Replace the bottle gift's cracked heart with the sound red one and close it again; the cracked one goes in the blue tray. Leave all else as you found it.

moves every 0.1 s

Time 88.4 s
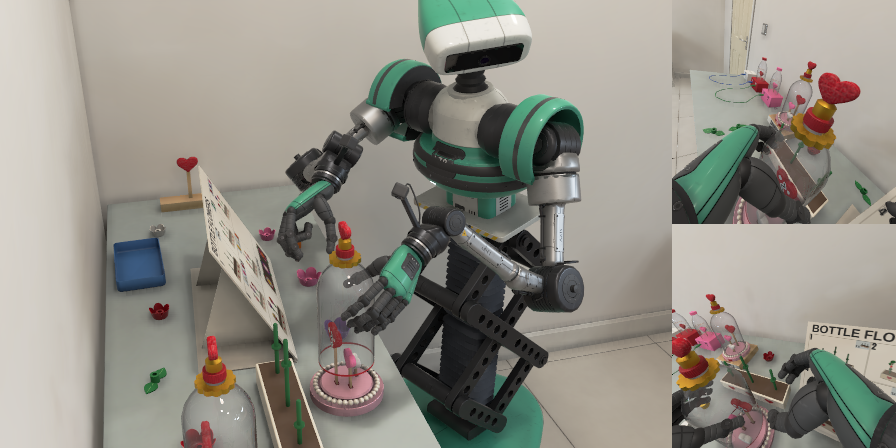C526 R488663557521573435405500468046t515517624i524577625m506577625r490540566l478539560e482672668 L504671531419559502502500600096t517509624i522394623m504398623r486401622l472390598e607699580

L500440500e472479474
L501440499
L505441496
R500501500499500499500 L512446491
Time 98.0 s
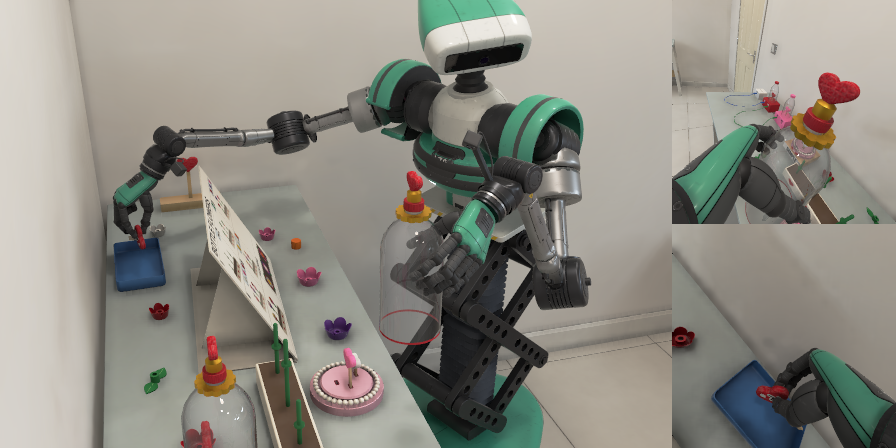C526 R382696639498600503415500448007t515534624i524555626m506555625r490543556l478542551e467659706 L530644512420559502502500600096t517508624i522394623m503398623r486401622l472390598e606688566

R499529499
R500528498e502506499
R501524497
R502519497
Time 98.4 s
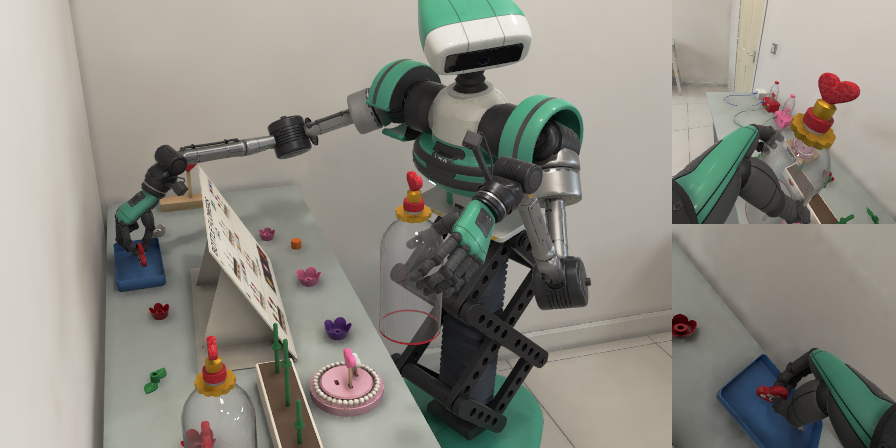C526 R382706638498600503415500448007t515534624i524555626m506555625r490543556l478542551e468662705 L530644512420559502502500600096t517508624i522394623m503398623r486401622l472390598e606688566

R503516496
R503515496
R502509497
hold
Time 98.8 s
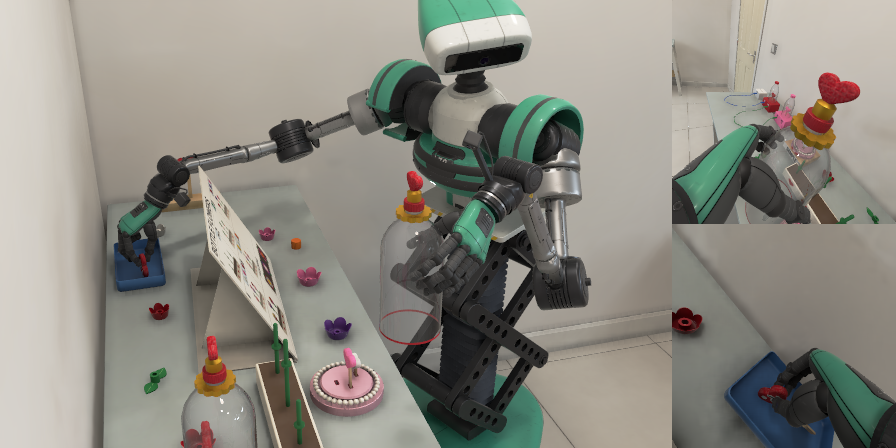C526 R383711637498600503415500448007t515534624i524556626m506555625r490543556l478542551e469664704 L530644512420559502502500600096t517508624i522394623m503398623r486401622l472390598e606688566

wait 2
Rt500509497i499495498m500496498
Rt501500500i500499500m500499500
Rt500499500i500501500m500501500
R500498500t500499500i500502500m500502500
R500487500t500499500i500503500m500503500
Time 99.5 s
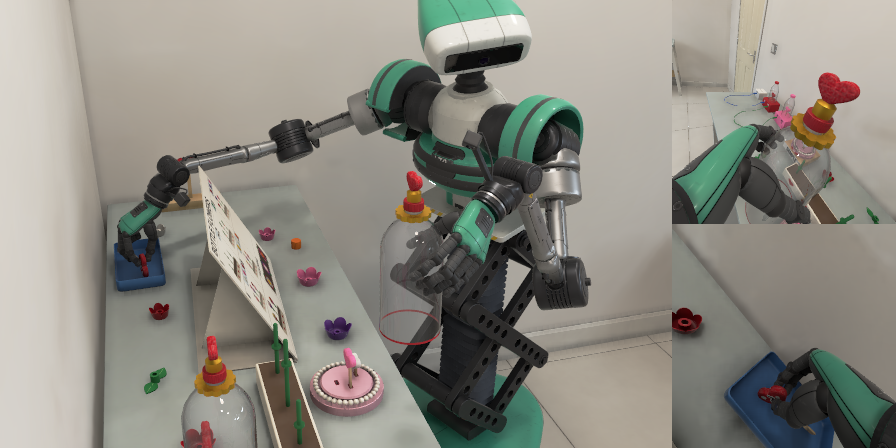C526 R383711637498600503415500448011t515531625i524557626m506557625r490543556l478542551e469664704 L530644512420559502502500600096t517508624i522394623m503398623r486401622l472390598e606688566

R500473501t500498500i500503500m500503500
R499459507499503501500t500493500i500510500m500510500r500498504l501498502
R498453515498507501500t500488499i500514499m500514500r500499504l500499503
R496456527497513501500t500486500i500516500m500517501r500498507l501498505
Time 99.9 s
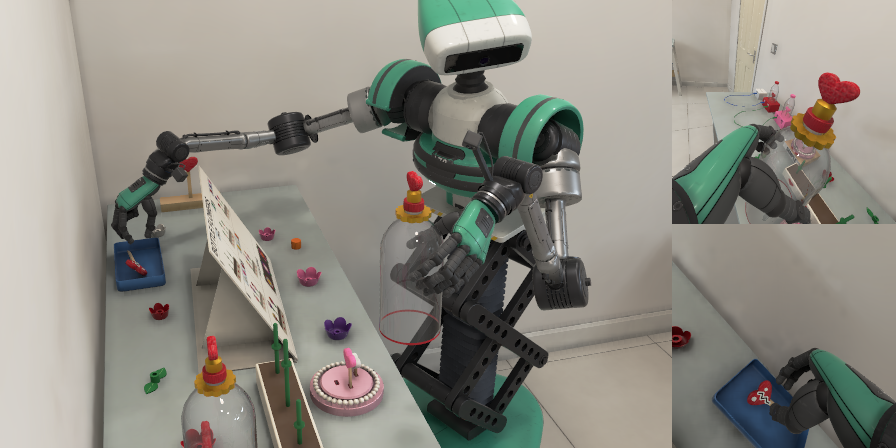C526 R382695640497600501412498453032t515522624i524569625m506569625r490542559l478541553e467661707 L530644512420559502502500600096t517508624i522394623m503398623r486401622l472390598e606688566

R494463536496517501500t500491500i500511500m500511500
R493471541495519502500r500500503l500500502
R493474541494520502500r500500502l500500502
R495477541495520502500r500500502
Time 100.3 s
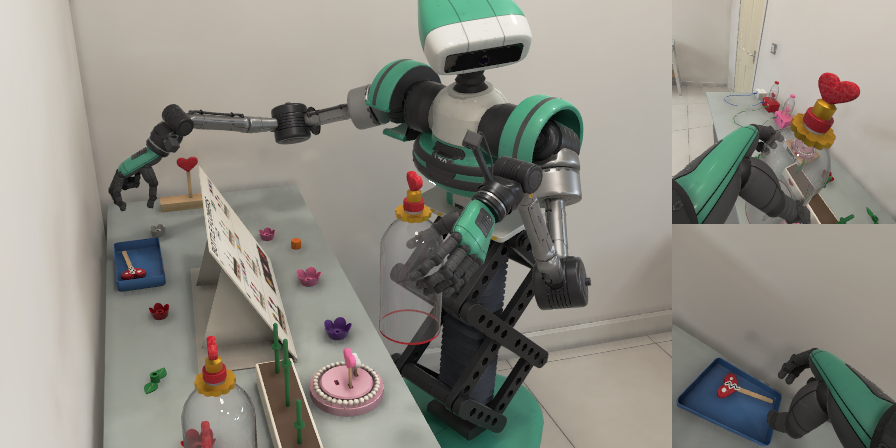C526 R379683656494600494402493479047t515516624i524577626m506577625r490541564l478540557e468658718 L530644512420559502503500600096t517508624i522394623m503398623r486401622l472390598e606688566

R496477541495519502500
R498480541494519503500t500501500r500500502l500500502e507490529
R500481541494519503500
R503484541494518503500
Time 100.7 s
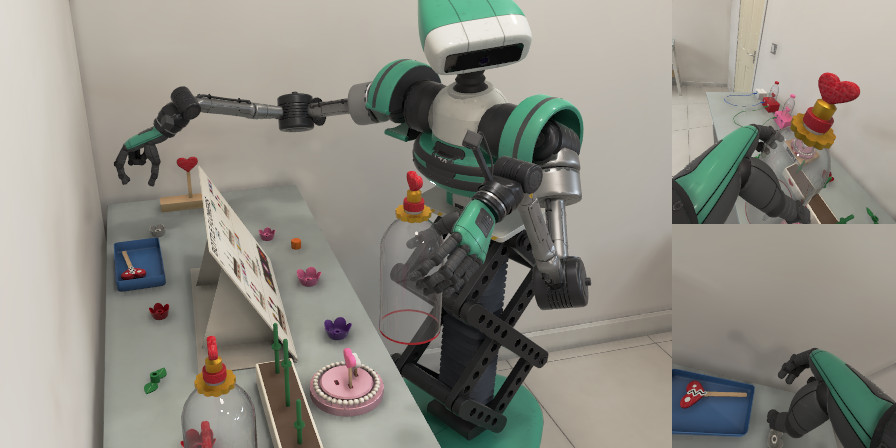C526 R378676671489599489401489503046t515516624i524577626m506577625r490541566l478540559e471654730 L530644512419559502503500600096t517508624i522394623m503398623r486401622l472390598e606688566

R504486540493518504500l501499501
R506488540493518504500
R507490540493519504500
R509491540493519504500
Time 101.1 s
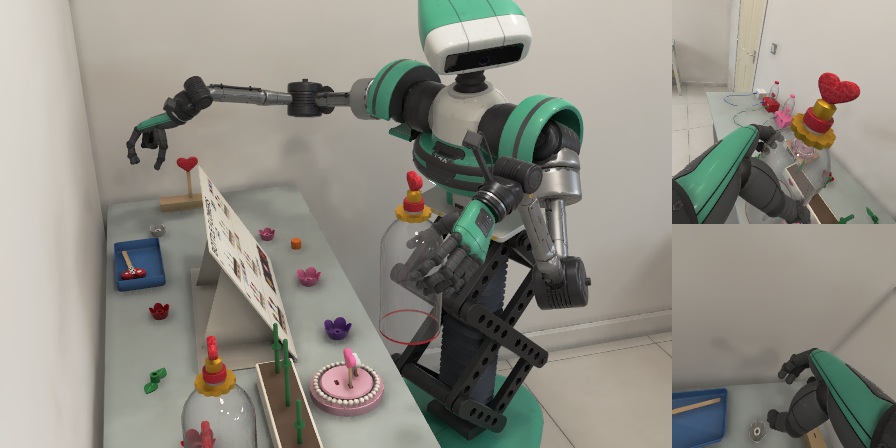C526 R380671689479596483407485533046t515516624i524578626m506577625r490541566l479539560e476649743 L530644512420559502503500600096t517508624i522394623m503398623r486401622l472390598e606688566

R511492540492518504500
R513493539492517504500
R515495538492517505500
R517497537492518505500
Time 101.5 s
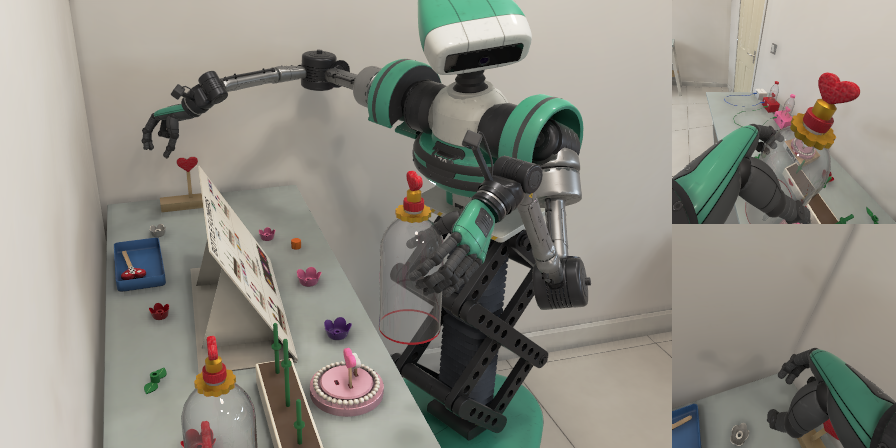C526 R384668705467592478419485556046t515516624i524578626m506577625r490541566l479539560e485632755 L530644512419559502503500600096t517508624i522394623m503398623r486401622l472390598e606688566

R519499538491518505500
R520501538491518505500
R522503538491518506500
R523506536491517506500
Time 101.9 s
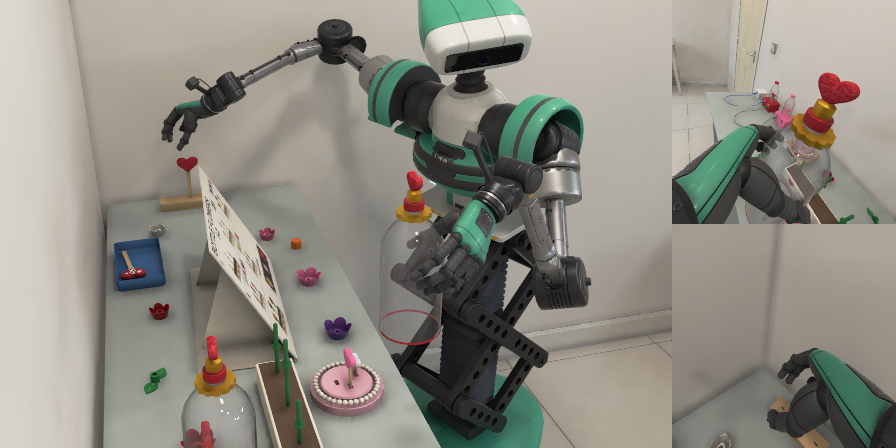C526 R391669718456587477434487574046t515516624i524578626m506577625r490541566l479539560e496614760 L530644512419559502502500600096t517508624i522394623m503398623r486401622l472390598e606688566

R525507535491517506500
R526509534491517506500
R527511533491517506500
R526513530491516506500
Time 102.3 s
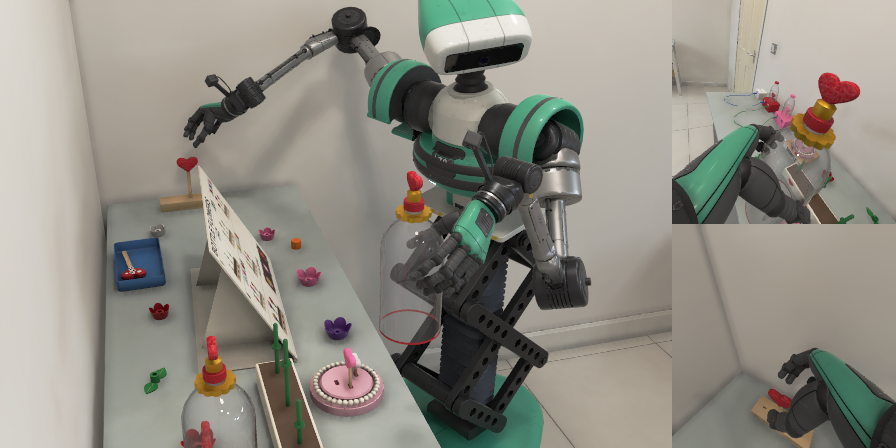C526 R402673734442579478457494590046t515516624i524578626m506577625r490541566l479539560e507607763 L530644512420559502502500600096t517508624i522394623m503398623r486401622l472390598e606688566

R525512528492515505500
R521510523494513504500
R516507518496510503500
R508504510497506502500
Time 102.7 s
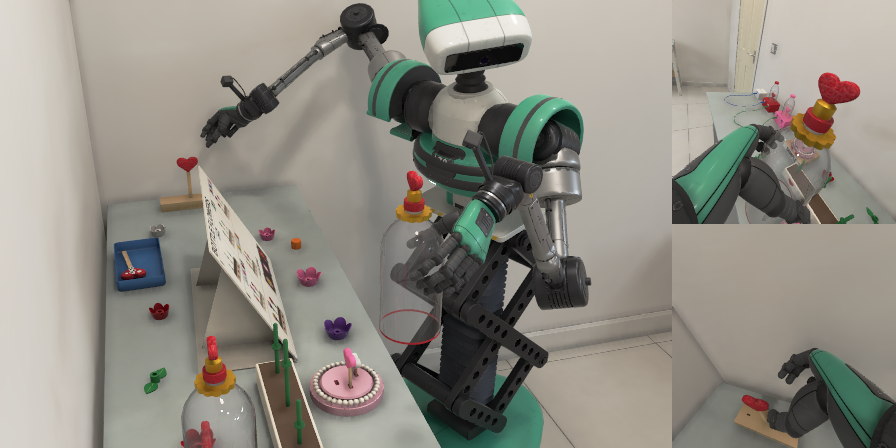C526 R409677743434573482473500596046t515516624i524578626m506577625r490541566l479539560e513605765 L530644512420559502502500600096t517508624i522394623m503398623r486401622l472390598e606688566

hold
R500500500500500500500
hold
hold
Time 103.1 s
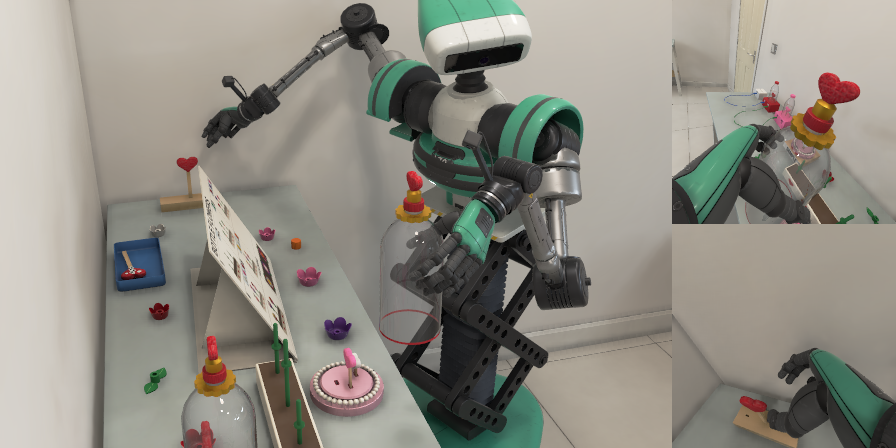C526 R409677743434573482473500596046t515516624i524578626m506577625r490541566l479539560e514605765 L530644512420559502502500600096t517508624i522394623m503398623r486401622l472390598e606688566

R492509497501500500500t500503500i500497500m500498500
R484519494502500500500t500505500i500494500m500496500
R479526492502500500500i500494500m500496500
R479525493502501500500t500504500i500494500m500496500
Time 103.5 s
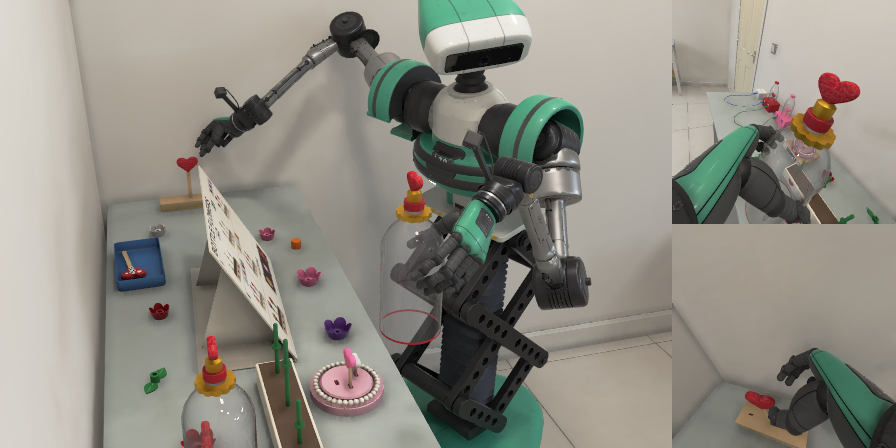C526 R403684741434573483474498596037t515521624i524572626m506573625r490541566l479539560e506611765 L530644512420559502502500600096t517508624i522394623m503398623r486401622l472390598e606688566

R482523493502500500500t500504500i500494500m500496500
R485519493502500500500t499504500i500494500m500496500
R491512496t499504500i500494500m500496500
Rt500504500i500494500m500496501
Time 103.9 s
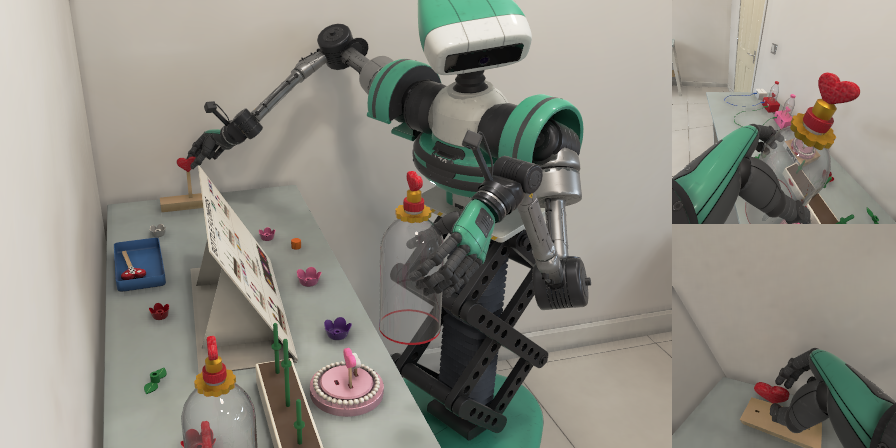C526 R398691739434574485474496596026t515525624i524564626m506568625r490541566l479539560e498618763 L530644512420559502502500600096t517508624i522394623m503398623r486401622l472390598e606688566

Rt500505500i500494500m500496501
Rt500505500i500494500m500495500
Rt500505500i500493500m500494500
Rt500505500i500493500m500494500
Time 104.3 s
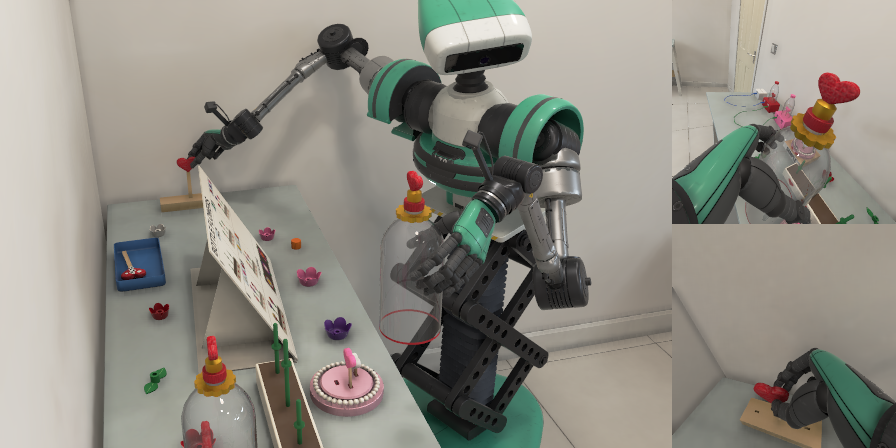C526 R398691739434574485474496596013t515531625i524557626m506562626r490541566l479539560e498618763 L530644512420559502502500600096t517508624i522394623m503398623r486401622l472390598e606688566

Rt500505500i500493500m500494500
Rt500500499i500498499m500494500
Rt500500499i499499498m500494499
Ri499499498m500494499
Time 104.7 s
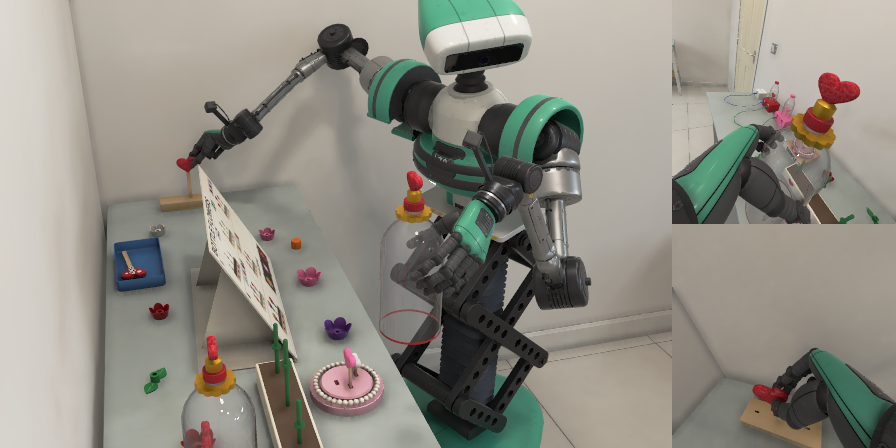C526 R398691739434574485474496596010t515530624i524554626m506554625r490541566l479539560e498618763 L530644512420559502502500600096t517508624i522394623m503398623r486401622l472390598e606688566

Rt500506499i499493498m500499499
Rt501513497i498490498m500497498r500500498l500501498
Rt502520494i497487496m500494496r500500497l501500497
Rt502521493i496487495m499492496l501500497
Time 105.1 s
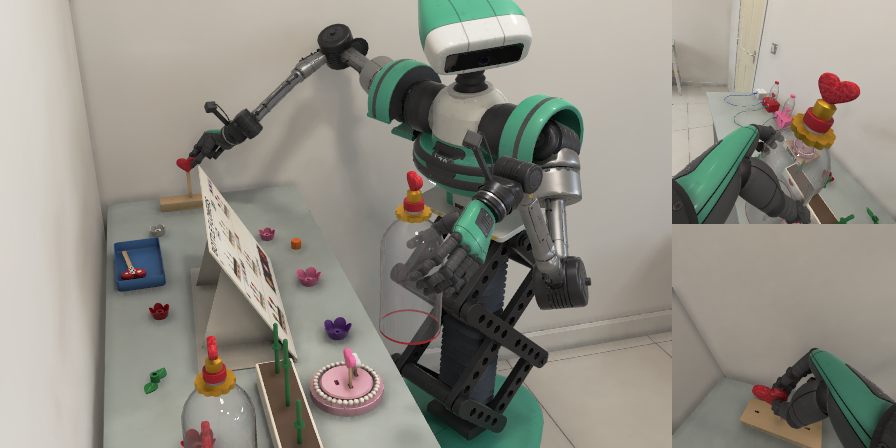C526 R398691739434574485474496596007t515531624i524552626m507553624r490541564l479539558e498618763 L530644512420559502502500600096t517508624i522394623m503398623r486401622l472390598e606688566

Ri497487495r500500497l501500497
Rl501499498
Ri498490497l501499498
Rm500494497
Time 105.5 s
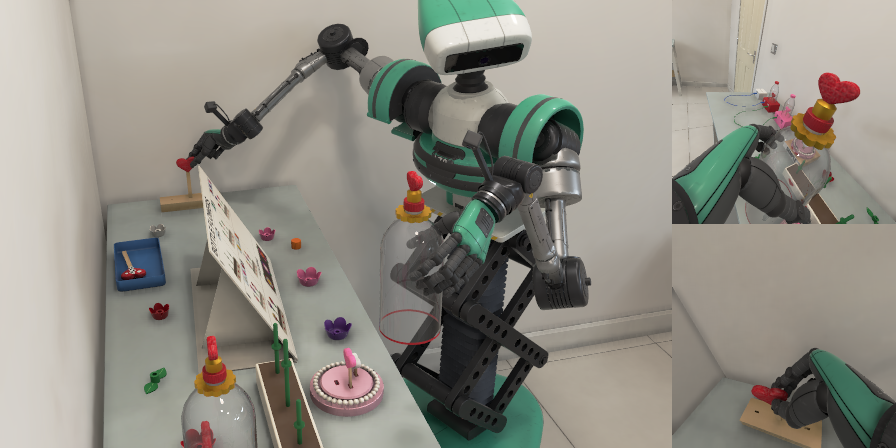C526 R398691739434574485474496596006t516531624i526552626m505553624r490540562l480538555e498618763 L530644512420559502502500600096t517508624i522394623m503398623r486401622l472390598e606688566

hold
hold
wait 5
R500489500
R500477499
